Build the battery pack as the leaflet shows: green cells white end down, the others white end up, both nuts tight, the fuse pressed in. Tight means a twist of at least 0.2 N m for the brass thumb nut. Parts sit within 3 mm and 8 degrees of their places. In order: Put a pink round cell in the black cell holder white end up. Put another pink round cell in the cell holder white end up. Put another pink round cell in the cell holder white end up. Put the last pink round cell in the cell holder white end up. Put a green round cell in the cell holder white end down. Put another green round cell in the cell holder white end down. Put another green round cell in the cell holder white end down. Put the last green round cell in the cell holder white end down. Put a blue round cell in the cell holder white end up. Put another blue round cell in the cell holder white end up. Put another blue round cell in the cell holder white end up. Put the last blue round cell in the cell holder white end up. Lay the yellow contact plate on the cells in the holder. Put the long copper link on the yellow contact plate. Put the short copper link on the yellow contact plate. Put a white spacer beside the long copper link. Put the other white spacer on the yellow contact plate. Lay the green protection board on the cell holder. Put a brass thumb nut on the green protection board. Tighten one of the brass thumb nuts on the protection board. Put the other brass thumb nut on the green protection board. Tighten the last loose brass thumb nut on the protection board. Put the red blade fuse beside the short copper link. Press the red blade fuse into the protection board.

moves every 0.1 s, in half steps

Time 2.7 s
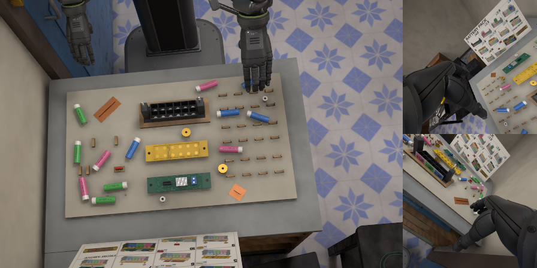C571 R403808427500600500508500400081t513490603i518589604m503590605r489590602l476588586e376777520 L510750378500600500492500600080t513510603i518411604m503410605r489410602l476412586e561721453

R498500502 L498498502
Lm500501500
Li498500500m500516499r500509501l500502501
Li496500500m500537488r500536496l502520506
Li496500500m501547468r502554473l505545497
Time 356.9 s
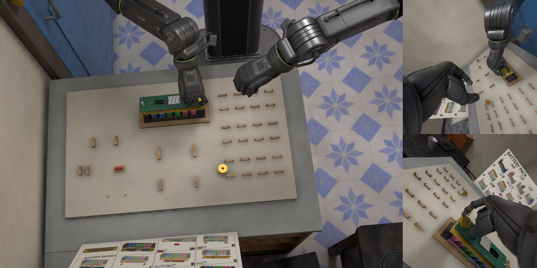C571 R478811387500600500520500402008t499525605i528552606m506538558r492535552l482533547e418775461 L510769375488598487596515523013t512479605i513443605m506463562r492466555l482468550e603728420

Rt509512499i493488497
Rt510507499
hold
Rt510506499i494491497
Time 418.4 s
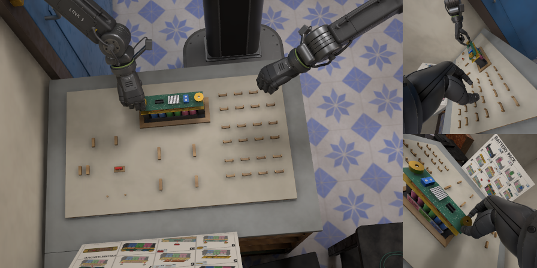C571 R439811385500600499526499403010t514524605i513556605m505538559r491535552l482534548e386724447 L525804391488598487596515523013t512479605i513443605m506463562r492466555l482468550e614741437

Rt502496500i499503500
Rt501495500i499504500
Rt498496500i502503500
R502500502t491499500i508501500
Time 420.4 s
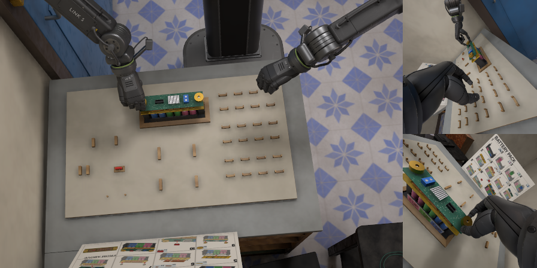C571 R439811385500600499526499403011t514524605i513556606m505538559r491535552l482534548e386724447 L525804391488598487596515523013t512479605i513443605m506463562r492466555l482468550e614741437

Rt502495500i499504500
Rt499495500
Rt493497500i505502500
Rt487501500i512498500
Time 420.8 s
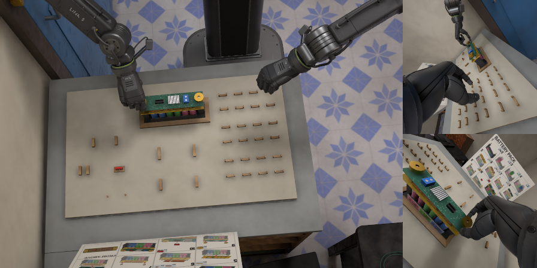C571 R440811385500600499526499403017t513519605i513560606m505538559r491535552l482534548e386724447 L526804391488598487596515523013t512479605i513443605m506463562r492466555l482468550e614741437

Rt484506500i515494500
Rt488508499i511493499
Rt496510499i503491499
Rt505511499i496489498
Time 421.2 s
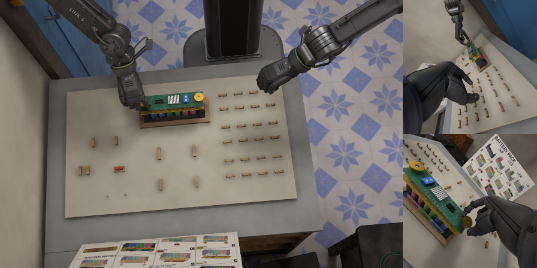C571 R440811385500600499526499403004t498528604i528552605m505538559r491535552l482534548e386724447 L526804391488598487596515523013t512479605i513443605m506463562r492466555l482468550e614741437

Rt510512499i493488497
Rt511507500i494491497
Ri494491497
Rt510506499i494492497
Rt511507498i493492496
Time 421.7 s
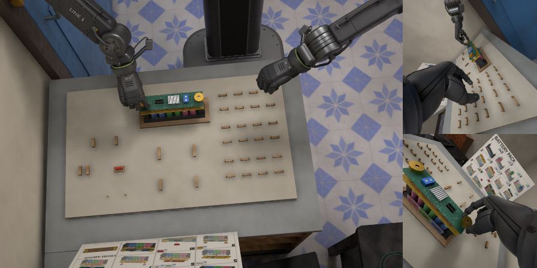C571 R440811385500600499526499403004t502528605i525552606m505538559r491535552l482534548e386724447 L526804391488598487596515523013t512479605i513443605m506463562r492466555l482468550e614741437

Rt512507497i493491496
Rt512508497i493491496
Rt512510496i494490496
Rt511511496i495489496
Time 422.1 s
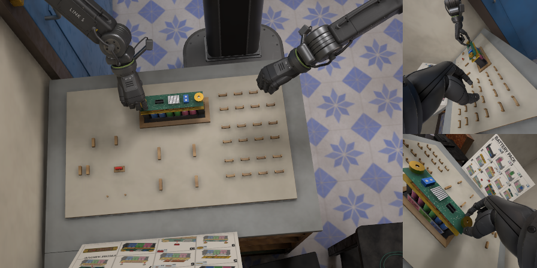C571 R440811385500600499526499403009t507524605i519555606m505538559r491535552l482534548e386724447 L526804391488598487596515523013t512479605i513443605m506463562r492466555l482468550e614741437

Ri497488497
Rt505499500i497500500
Rt503497500i498503500
Rt502496500i498504500
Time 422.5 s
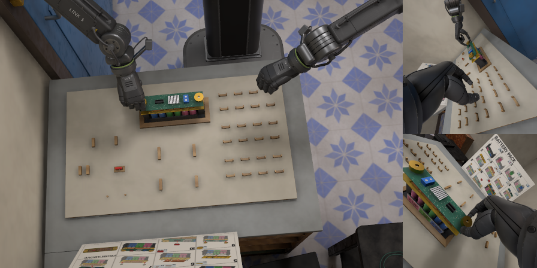C571 R439811385500600499526499403014t514522604i513558606m505538559r491535552l482534548e386724447 L525804391488598487596515523013t512479605i513443605m506463562r492466555l482468550e614741437

Rt497497500i502503500
Rt489499500i509500500
Rt484504500i515495500
Rt485508500i514493500
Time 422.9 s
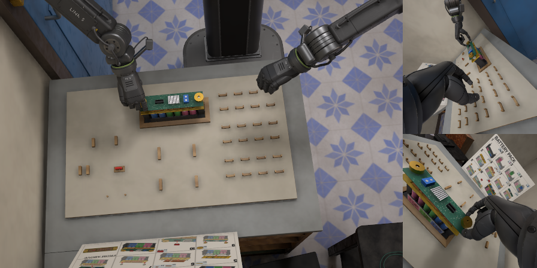C571 R440811385500600499526499403016t505520605i521559606m505538559r491535552l482534548e386724447 L526804391488598487596515523013t512479605i513443605m506463562r492466555l482468550e614741437

Rt493509500i507492499
Rt502511499i498490498
Rt509512499i493488497
Rt511508500
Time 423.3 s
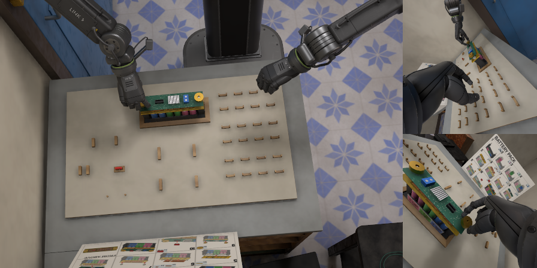C571 R440811385500600499526499403002t500530604i526551605m505538559r491535552l482534548e386724447 L526804391488598487596515523013t512479605i513443605m506463562r492466555l482468550e614741437

hold
Rt510506499i494492497
Rt510507498i493491496
Rt511507497i493491496
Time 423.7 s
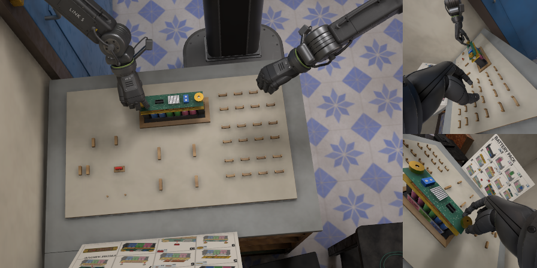C571 R440811385500600499526499403005t503528605i524553606m505538559r491535552l482534548e386724447 L526804391488598487596515523013t512479605i513443605m506463562r492466555l482468550e614741437

Rt511508497i493491496
Rt511509496i493490496
Rt510511496
Rt509512496
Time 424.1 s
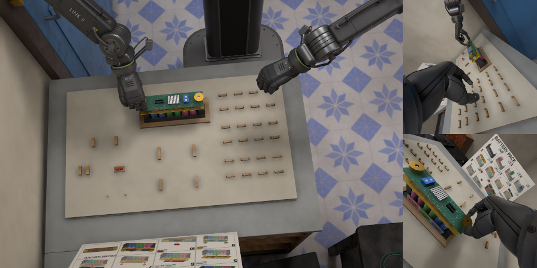C571 R440811385500600499526499403010t511524604i515556605m505538559r491535552l482534548e386724447 L526804391488598487596515523013t512479605i513443605m506463562r492466555l482468550e614741437

Rt504499500i497500500
Rt503497500i498502500
Rt502495500i498504500
Rt499496500i500503500
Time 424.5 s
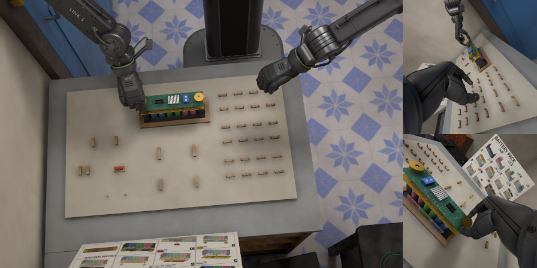C571 R440811385500600499526499403014t515521604i512558606m505538559r491535552l482534548e386724447 L526804391488598487596515523013t512479605i513443605m506463562r492466555l482468550e614741437

Rt492498500i506501500
Rt486503500i513497500
Rt484507500i515493500
Rt490508500i510493500
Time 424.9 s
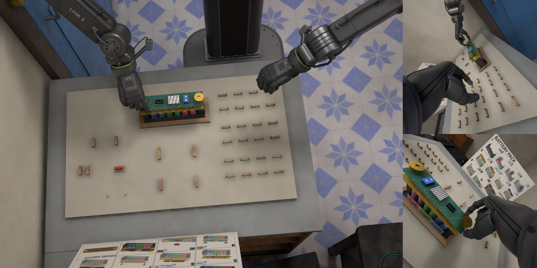C571 R440811385500600499526499403013t502521605i524557606m505538559r491535552l482534548e386724447 L526804391488598487596515523013t512479605i513443605m506463562r492466555l482468550e614741437

Rt499510500i502491499
Rt507512499i495489497
Rt510512498i493488496
Rt510506499i494492497
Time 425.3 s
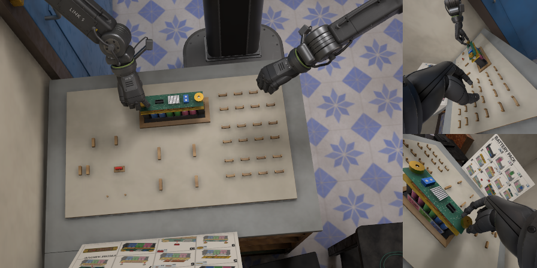C571 R440811385500600499526499403001t501530605i526550605m505538559r491535552l482534548e386724447 L526804391488598487596515523013t512479605i513443605m506463562r492466555l482468550e614741437

hold
Rt510505499i494492497
Rt510506498i493492497
Rt511507497i493492496
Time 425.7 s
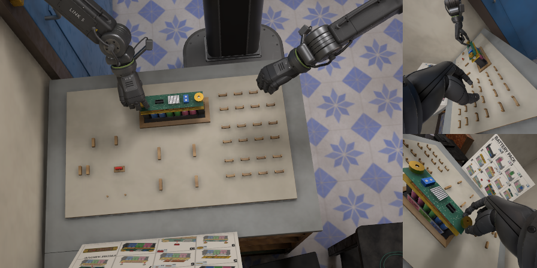C571 R440811385500600499526499403005t504527605i523552606m505538559r491535552l482534548e386724447 L526804391488598487596515523013t512479605i513443605m506463562r492466555l482468550e614741437

Rt511508497i493491496
Rt511510496i494490496
Rt510511497
hold
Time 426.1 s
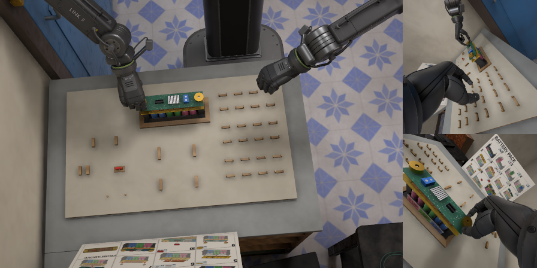C571 R440811384500600499526499403010t512524604i514555605m505538559r491535552l482534548e386724447 L526804391488598487596515523013t512479605i513443605m506463562r492466555l482468550e614741437

Rt504499500i498502500
Rt502496500i498505500
Rt501495500
Rt495496500i503503500
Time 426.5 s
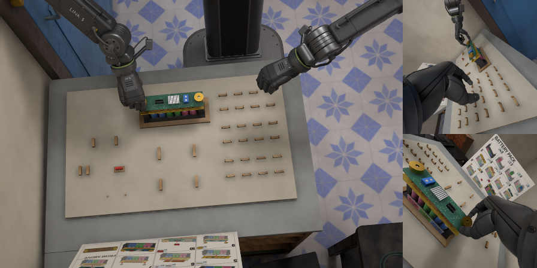C571 R440811385500600499526499403015t515521605i512559605m505538559r491535552l482534548e386724447 L526804391488598487596515523013t512479605i513443605m506463562r492466555l482468550e614741437

Rt488500500i511499500
Rt484505500i515494500
Rt486508500i513493500
Rt495509499i505491499
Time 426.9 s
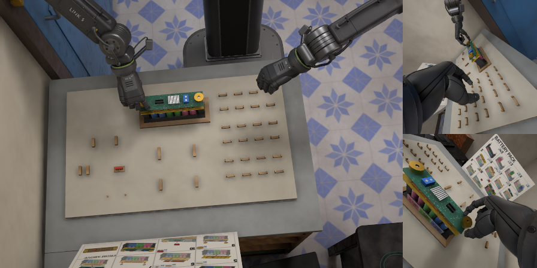C571 R440811385500600499526499403014t502521605i525557606m505538559r491535552l482534548e386724447 L526804391488598487596515523013t512479605i513443605m506463562r492466555l482468550e614741437

Rt504511499i497490498
Rt510513499i493488497
Rt510507500
Ri494492498
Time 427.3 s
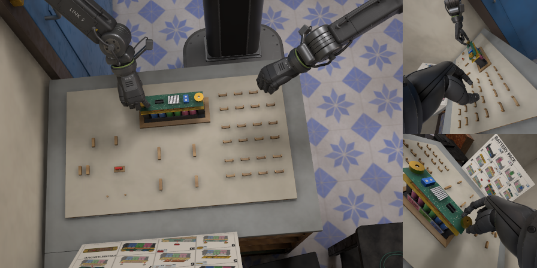C571 R440811385500600499526499403002t501529605i526550605m505538559r491535552l482534548e386724447 L526804391488598487596515523013t512479605i513443605m506463562r492466555l482468550e614741437

Rt510506499i494492497
Rt510506498i493492497
Rt511507497i493492496
Rt512508497i493491496
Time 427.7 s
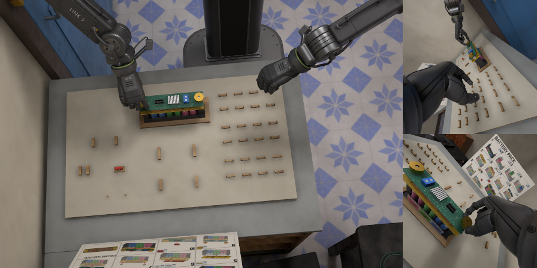C571 R440811385500600499526499403006t503527605i523553606m505538559r491535552l482534548e386724447 L526804391488598487596515523013t512479605i513443605m506463562r492466555l482468550e614741437

Rt512509496i494490496
Rt511511497i495489497
hold
Rt505500500i497500500
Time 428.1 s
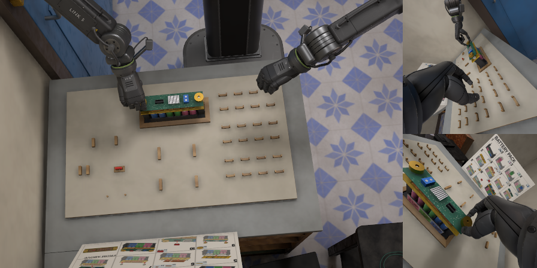C571 R440811385500600499526499403011t512523605i515556606m505538559r491535552l482534548e386724447 L526804391488598487596515523013t512479605i513443605m506463562r492466555l482468550e614741437

Rt503497500i498503500
Rt502495500i498504500
Rt498496499i501503499
Rt491499499i508501499
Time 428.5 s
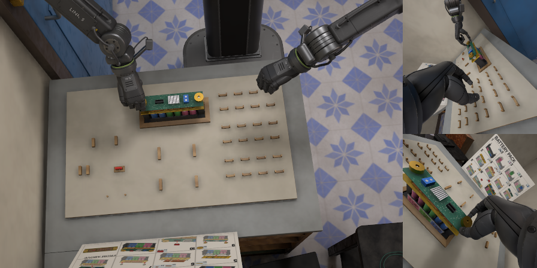C571 R440811385500600499526499403016t515520605i512559606m505538559r491535552l482534548e386724447 L526804391488598487596515523013t512479605i513443605m506463562r492466555l482468550e614741437

Rt485504500i514496500
Rt484507500i514493500
Rt491509500i508492500
Rt500510500i500491499
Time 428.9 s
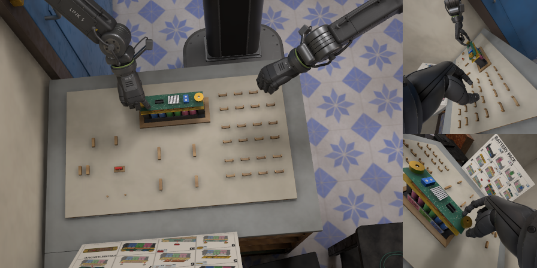C571 R440811385500600499526499403011t499523605i527555606m505538559r491535552l482534548e386724447 L526804391488598487596515523013t512479605i513443605m506463562r492466555l482468550e614741437

Rt508512499i495489497
Rt510511499i493488497
Rt510506499i494491497
Rt510506499i494491497
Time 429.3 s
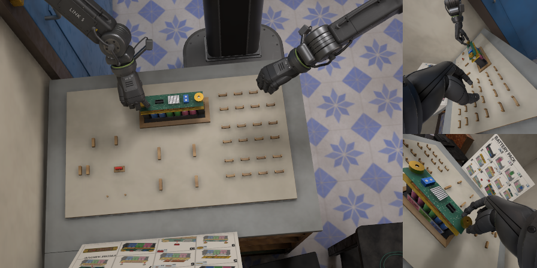C571 R440811385500600499526499403002t501529605i526551606m505538559r491535552l482534548e386724447 L526804391488598487596515523013t512479605i513443605m506463562r492466555l482468550e614741437

Rt510506498i493492496
Rt511507498i493492496
Rt512508497i493491496
Rt512509497i493490496
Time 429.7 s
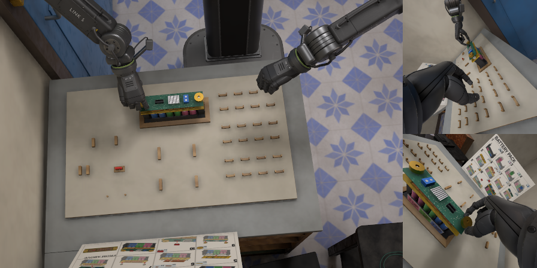C571 R440811385500600499526499403007t504526604i522553605m505538559r491535552l482534548e386724447 L526804391488598487596515523013t512479605i513443605m506463562r492466555l482468550e614741437

Rt512510497i494489497
Ri495488497
Ri498488497
Rt504498500i498501500
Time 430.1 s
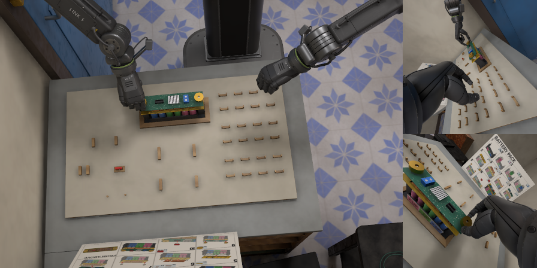C571 R439811385500600499526499403011t513523605i513556606m505538559r491535552l482534548e386724447 L525804391488598487596515523013t512479605i513443605m506463562r492466555l482468550e614741437

Rt503495500i499504500
Rt501495499
R502500502t494498499i505502499
Rt487502500i512498500
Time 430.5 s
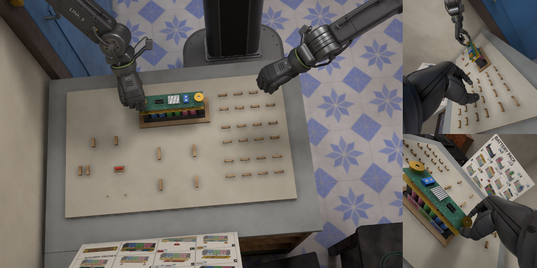C571 R440811385500600499526499403017t514519604i513560606m505538559r491535552l482534548e386724447 L526804391488598487596515523013t512479605i513443605m506463562r492466555l482468550e614741437

Rt484506500i516494499
Rt488508500i511493500
Rt496509500i503491499
Rt505511499i496489498
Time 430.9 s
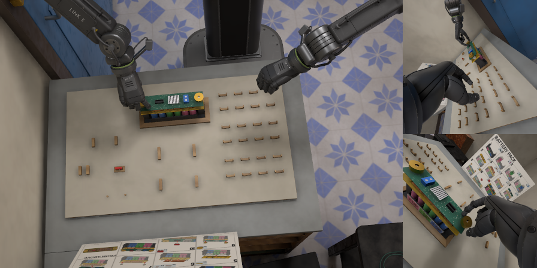C571 R439811385500600499526499403007t498526604i528553605m505538559r491535552l482534548e386724447 L526804391488598487596515523013t512479605i513443605m506463562r492466555l482468550e614741437

Rt509512499i493488497
Rt510507500i494491498
Ri494492497
Rt510506499i494492497
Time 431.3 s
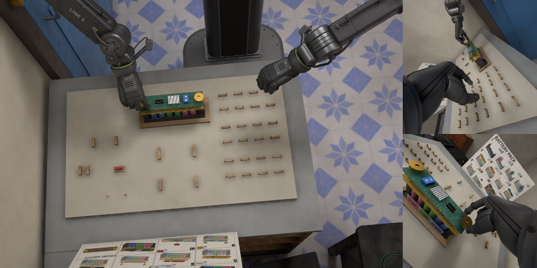C571 R440811385500600499526499403003t502529605i525551606m505538559r491535552l482534548e386724447 L526804391488598487596515523013t512479605i513443605m506463562r492466555l482468550e614741437

Rt510507498i493491496
Rt511507497i493491496
Rt511508497i493490496
Rt511510496i494490496
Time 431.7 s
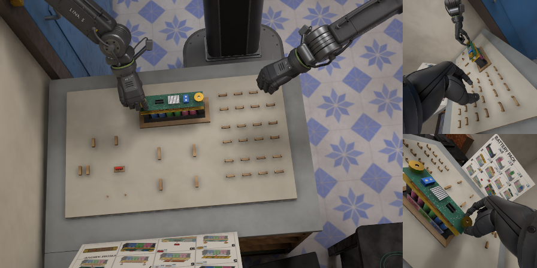C571 R440811384500600499526499403009t507525605i519555606m505538559r491535552l482534548e386724447 L526804391488598487596515523013t512479605i513443605m506463562r492466555l482468550e614741437

Rt510511496i495489496
hold
Rt504499500i498501500
Rt502496500i499504500
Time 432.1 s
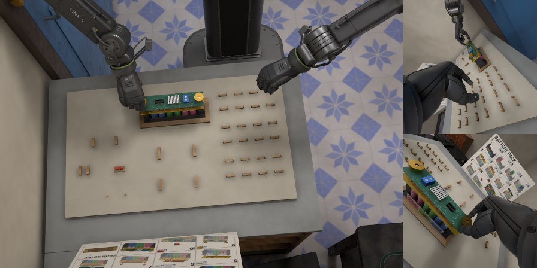C571 R439811385500600499526499403011t515524604i512556605m505538559r491535552l482534548e386724447 L525804391488598487596515523013t512479605i513443605m506463562r492466555l482468550e614741437

Rt501495500i500505500
Rt496496500i503503500
Rt489499500i509500500
Rt484504500i514495500
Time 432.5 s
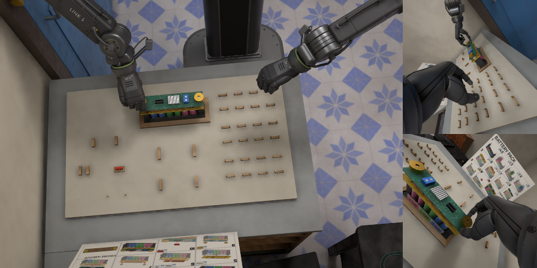C571 R439811385500600499526499403017t511519605i516560605m505538559r491535552l482534548e386724447 L526804391488598487596515523013t512479605i513443605m506463562r492466555l482468550e614741437

Rt485508500i513493500
Rt493509500i507492500
Rt502511499i499490498
Rt509512499i494488497
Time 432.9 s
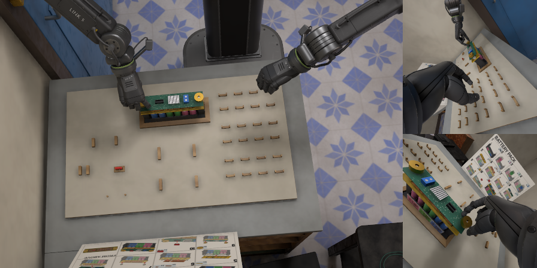C571 R439811385500600499526499403004t499528605i528551605m505538559r491535552l482534548e386724447 L526804391488598487596515523013t512479605i513443605m506463562r492466555l482468550e614741437

Rt511508499i494490497
Ri494492498
Ri494492497
Rt510506499i493492497
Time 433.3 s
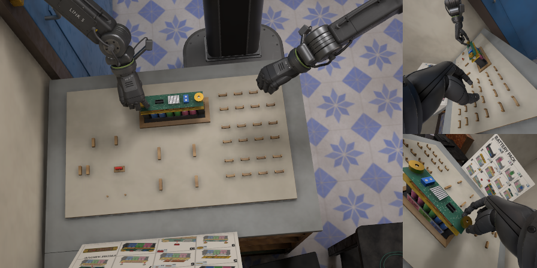C571 R439811385500600499526499403003t502529605i525551606m505538559r491535552l482534548e386724447 L525804391488598487596515523013t512479605i513443605m506463562r492466555l482468550e614741437

Rt511506498i493492496
Rt512507497i493491496
Rt512509496i493491496
Rt511510496i494490496
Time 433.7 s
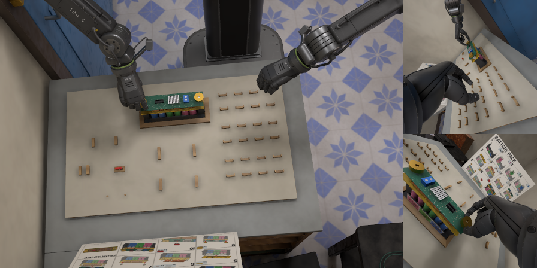C571 R440811384500600499526499403009t508525605i518555606m505538559r491535552l482534548e386724447 L526804391488598487596515523013t512479605i513443605m506463562r492466555l482468550e614741437

Ri496489497
Rt505500500i497500500
Rt503497500i498502500
Rt502495500i499504500
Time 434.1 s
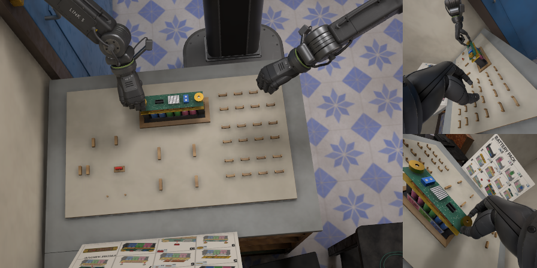C571 R439811385500600499526499403012t514523605i513557606m505538559r491535552l482534548e386724447 L525804391488598487596515523013t512479605i513443605m506463562r492466555l482468550e614741437

Rt499496500i500503500
Rt492498500i507502500
Rt486503500i513497500
Rt484507500i515493500
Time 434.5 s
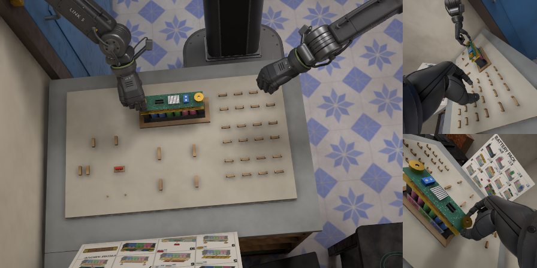C571 R439811385500600499526499403017t511519605i516560606m505538559r491535552l482534548e386724447 L526804391488598487596515523013t512479605i513443605m506463562r492466555l482468550e614741437

Rt489509500i509492500
Rt499510500i502491499
Rt507512499i495489497
Rt510512498i493488496
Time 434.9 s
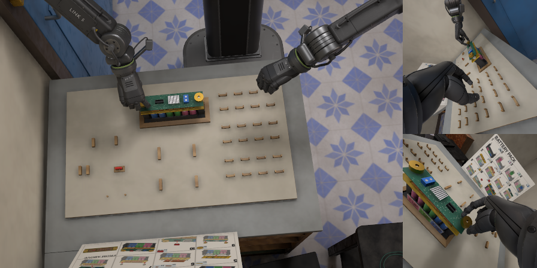C571 R439811385500600499526499403002t500529605i527551605m505538559r491535552l482534548e386724447 L526804391488598487596515523013t512479605i513443605m506463562r492466555l482468550e614741437

Rt510506499i494491497
Ri494491497
Rt510506499i493492497
Rt511507498i493492496
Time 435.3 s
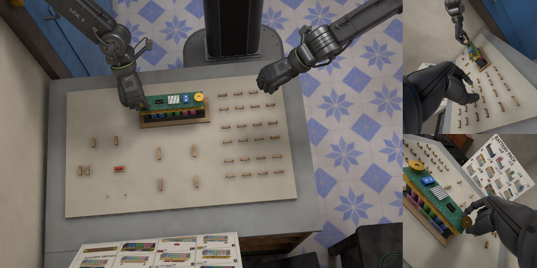C571 R439811384500600499526499403004t502528605i525552606m505538559r491535552l482534548e386724447 L526804391488598487596515523013t512479605i513443605m506463562r492466555l482468550e614741437

Rt512507497i493491496
Rt512509497i493491496
Rt511510496i493490496
Rt510512496
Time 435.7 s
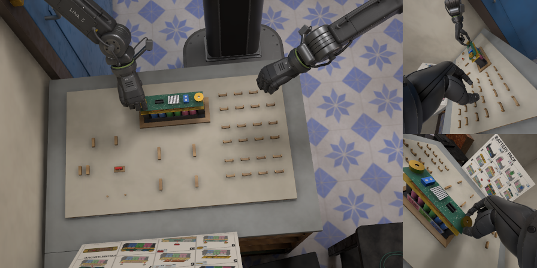C571 R439811385500600499526499403010t509524605i516556605m505538559r491535552l482534548e386724447 L526804391488598487596515523013t512479605i513443605m506463562r492466555l482468550e614741437

Ri498488497
Rt504499500i498501500
Rt503496500i499504500
Rt501495500i499504500
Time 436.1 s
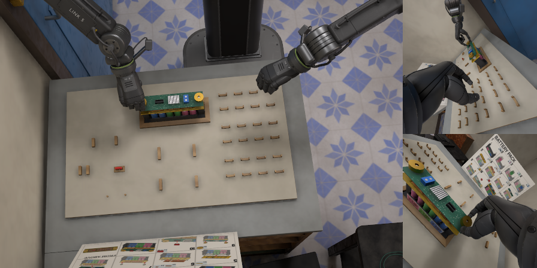C571 R439811385500600499526499403013t514522605i512558606m505538559r491535552l482534548e386724447 L525804391488598487596515523013t512479605i513443605m506463562r492466555l482468550e614741437

Rt496497500i504502500
Rt488500500i511499500
Rt484505500i515494500
Rt486508500i513493500
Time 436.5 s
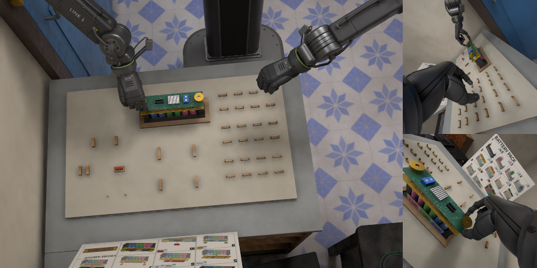C571 R440811385500600499526499403015t505520605i522558606m505538559r491535552l482534548e386724447 L526804391488598487596515523013t512479605i513443605m506463562r492466555l482468550e614741437

Rt495509499i505492499
Rt504511499i497490498
Rt510512499i493488497
Rt510507500
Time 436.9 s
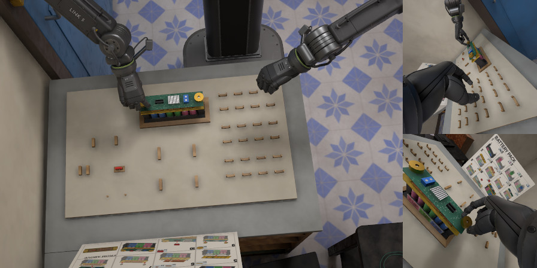C571 R440811385500600499526499403002t500530604i527550605m505538559r491535552l482534548e386724447 L526804391488598487596515523013t512479605i513443605m506463562r492466555l482468550e614741437

Ri494491498
Rt510506499i494492497
Rt511506498i493492496
Rt511507497i492491496
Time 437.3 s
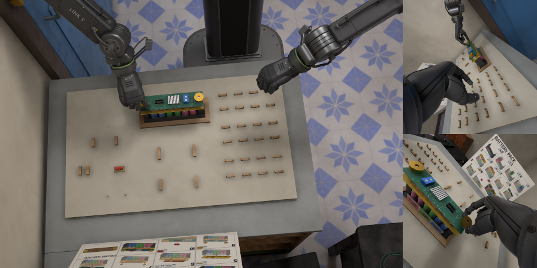C571 R439811385500600499526499403004t503528605i525552606m505538559r491535552l482534548e386724447 L526804391488598487596515523013t512479605i513443605m506463562r492466555l482468550e614741437

Rt511508497i492491496
Rt510510496i493490496
Rt510511496i495489496
Ri498488497
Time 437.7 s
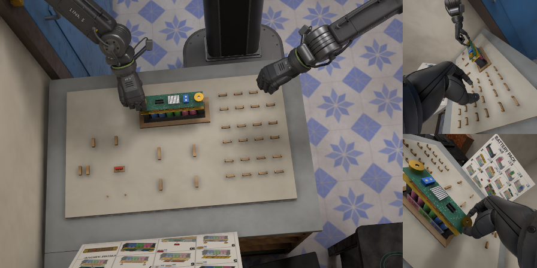C571 R439811385500600499526499403010t512524604i514556605m505538559r491535552l482534548e386724447 L526804391488598487596515523013t512479605i513443605m506463562r492466555l482468550e614741437

Rt504499500i498500500
Rt502496500i499503500
Rt501495500i499504500
Rt498496500i502503500
